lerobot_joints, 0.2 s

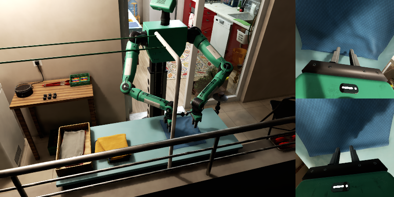R joints 43 19 -62 77 45 -88 -42, 597 -100 848, -1 -1 -100, 100 0 -1, 32. L joints 64 24 -99 78 69 -68 -30, 592 109 845, -1 1 -100, -100 1 1, 31. Torso joints 809. Base. Camera 1773 -547 2013, -79 19 -58, 23 97 1
{"right_j1.pos": 42.6, "right_j2.pos": 18.8, "right_j3.pos": -62.0, "right_j4.pos": 77.0, "right_j5.pos": 45.0, "right_j6.pos": -87.7, "right_j7.pos": -41.8, "right_grip.pos": 29, "left_j1.pos": 64.2, "left_j2.pos": 23.8, "left_j3.pos": -98.5, "left_j4.pos": 78.3, "left_j5.pos": 69.2, "left_j6.pos": -67.9, "left_j7.pos": -30.1, "left_grip.pos": 28, "t1.pos": 808.8, "forward.pos": 0.0, "left.pos": 0.0, "turn_left.pos": 0.0}

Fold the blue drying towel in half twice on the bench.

{"right_j1.pos": 41.5, "right_j2.pos": 18.5, "right_j3.pos": -62.5, "right_j4.pos": 75.2, "right_j5.pos": 43.9, "right_j6.pos": -85.1, "right_j7.pos": -42.4, "right_grip.pos": 29, "left_j1.pos": 62.7, "left_j2.pos": 22.5, "left_j3.pos": -98.7, "left_j4.pos": 75.5, "left_j5.pos": 68.3, "left_j6.pos": -66.4, "left_j7.pos": -31.1, "left_grip.pos": 28, "t1.pos": 808.8, "forward.pos": -0.1, "left.pos": 0.1, "turn_left.pos": 0.0}
